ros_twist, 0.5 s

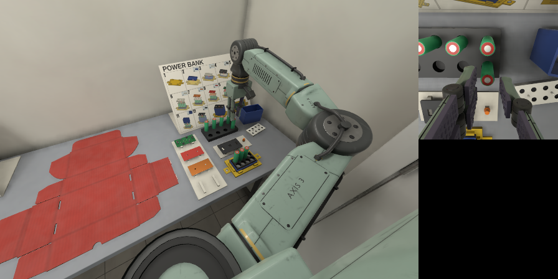R 688 -340 97, 0 0 -100, 9 -100 0, 26. Base. Head -22 46. Camera 231 -31 490, 64 -26 -72, -38 -93 0

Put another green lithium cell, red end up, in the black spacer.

twist: {linear: {x: 0.000, y: 0.000, z: -0.028}, angular: {x: 0.00, y: 0.00, z: 0.00}}
gripper: {position: 0.026}
cmd_vel: {linear: {x: 0.000, y: 0.000}, angular: {z: 0.000}}
head: {pan: 0.00, tilt: 0.00}
